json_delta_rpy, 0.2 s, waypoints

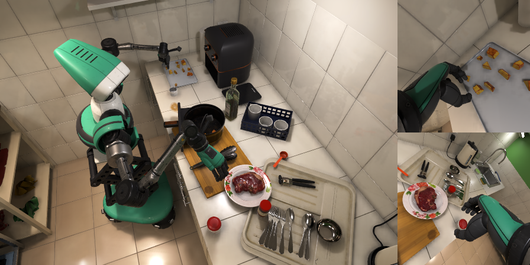R 391 -532 263, -1 0 -100, 55 -84 0, 54, tips 15 12 124, 21 81 126, 4 81 126, -12 82 122, -27 84 109. L 470 479 72, -1 0 -100, -17 -99 0, 37, tips 15 -21 124, 24 -73 125, 6 -73 125, -10 -40 66, -21 -39 59. Base. Camera 170 -998 1123, 20 60 -77, 93 -36 -4

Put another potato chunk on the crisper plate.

{"right": {"position": {"x": 0.8, "y": -0.7, "z": 0.7}, "thumb": {"thumb_x": 0.0, "thumb_y": 0.1, "thumb_z": 0.0}, "index": {"index_x": 0.0, "index_y": -0.1, "index_z": 0.0}, "ring": {"ring_x": 0.0, "ring_y": 0.2, "ring_z": 0.0}, "little": {"little_x": 0.1, "little_y": 0.1, "little_z": 0.0}}, "left": {"position": {"x": 11.9, "y": -2.5, "z": -48.0}, "rotation": {"roll": 0.0, "pitch": 0.0, "yaw": 5.0}, "grip": 0.40, "thumb": {"thumb_x": -0.8, "thumb_y": -0.1, "thumb_z": 0.0}, "index": {"index_x": 0.0, "index_y": -1.0, "index_z": 0.0}, "ring": {"ring_x": 0.0, "ring_y": 0.0, "ring_z": -0.3}, "little": {"little_x": -0.4, "little_y": 0.0, "little_z": -0.7}}, "base": {"forward": 0.0, "left": 0.7, "turn_left": 0.0}}
